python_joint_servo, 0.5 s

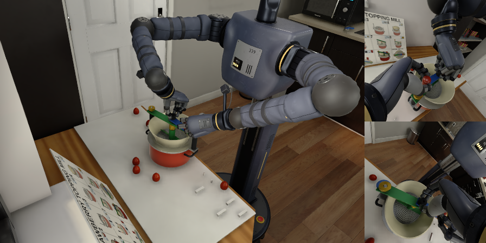R joints 92 20 -102 92 124 -97 -119, 399 -69 215, 0 0 -100, -99 -17 0, 17, tips 15 29 124, 24 60 125, 6 61 125, -10 43 56, -22 42 51. L joints 110 40 -144 134 150 30 6, 392 9 224, -18 -78 -60, -98 22 0, 20, tips 15 -27 125, 24 -61 126, 6 -64 125, -10 -40 64, -21 -39 57. Torso joints 780. Camera 925 634 827, -51 -63 -59, -80 59 6
right.servo_j([1.612, 0.351, -1.778, 1.614, 2.168, -1.692, -2.079])
right.gripper.move(0.017)
right.move_thumb(0.015, 0.029, 0.124)
right.move_index(0.024, 0.060, 0.125)
right.move_middle(0.006, 0.061, 0.125)
right.move_ring(-0.010, 0.043, 0.056)
right.move_little(-0.022, 0.042, 0.051)
left.servo_j([1.919, 0.689, -2.518, 2.332, 2.621, 0.524, 0.111])
left.gripper.move(0.020)
left.move_thumb(0.015, -0.027, 0.125)
left.move_index(0.024, -0.061, 0.126)
left.move_middle(0.006, -0.064, 0.125)
left.move_ring(-0.010, -0.040, 0.064)
left.move_little(-0.021, -0.039, 0.057)
torso.move(0.780)

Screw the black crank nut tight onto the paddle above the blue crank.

right.servo_j([1.592, 0.500, -1.765, 1.686, 2.219, -1.441, -1.704])
right.gripper.move(0.002)
right.move_thumb(0.016, 0.043, 0.120)
right.move_index(0.023, 0.053, 0.123)
right.move_middle(0.006, 0.055, 0.123)
right.move_little(-0.021, 0.041, 0.051)
left.servo_j([1.908, 0.690, -2.517, 2.327, 2.612, 0.526, 0.111])
left.gripper.move(0.005)
left.move_thumb(0.015, -0.037, 0.122)
left.move_index(0.023, -0.056, 0.125)
left.move_middle(0.006, -0.061, 0.125)
left.move_ring(-0.010, -0.040, 0.059)
left.move_little(-0.021, -0.041, 0.053)
torso.move(0.783)
